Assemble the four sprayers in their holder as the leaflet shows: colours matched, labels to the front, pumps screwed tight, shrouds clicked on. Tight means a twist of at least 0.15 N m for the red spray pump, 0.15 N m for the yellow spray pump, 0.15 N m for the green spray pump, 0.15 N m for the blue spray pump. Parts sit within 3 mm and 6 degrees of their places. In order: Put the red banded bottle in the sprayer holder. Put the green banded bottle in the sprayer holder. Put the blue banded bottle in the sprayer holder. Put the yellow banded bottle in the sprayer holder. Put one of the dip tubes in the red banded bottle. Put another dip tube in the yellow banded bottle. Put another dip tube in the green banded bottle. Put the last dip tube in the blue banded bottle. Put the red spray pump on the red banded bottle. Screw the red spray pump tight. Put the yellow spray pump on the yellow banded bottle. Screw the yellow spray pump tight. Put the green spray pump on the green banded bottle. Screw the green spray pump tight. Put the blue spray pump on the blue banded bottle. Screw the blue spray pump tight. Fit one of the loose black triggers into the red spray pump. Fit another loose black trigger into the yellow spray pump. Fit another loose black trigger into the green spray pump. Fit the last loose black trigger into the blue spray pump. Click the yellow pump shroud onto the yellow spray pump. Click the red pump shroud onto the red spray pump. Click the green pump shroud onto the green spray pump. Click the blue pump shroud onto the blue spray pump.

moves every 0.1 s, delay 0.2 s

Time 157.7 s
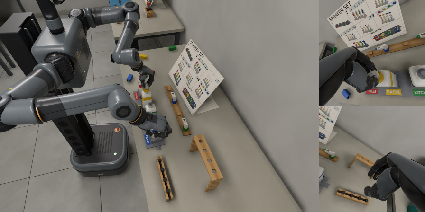C550 R494659352500600501600500507028t516524623i526569624m506569624r487540566e381610338 L479687449485598488424481437013t517467623i525438624m506438624r486457557e458622529

L501502500500543501500e493494524
L500502500500548500500
L499502499500550500500
L499502499499551500500e490498525
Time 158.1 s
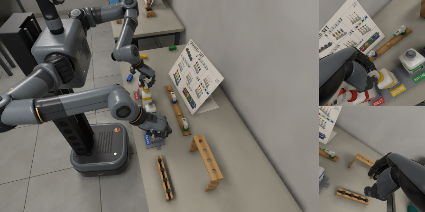C550 R494659352500600501600500507028t516524623i526569624m506569624r487540566e381611338 L479687449481598498403481486013t517467623i525438624m506438624r486457557e456621536

L499502500499551500500
L499502500499551500500
L499502500500551500500
L499502501500551500500
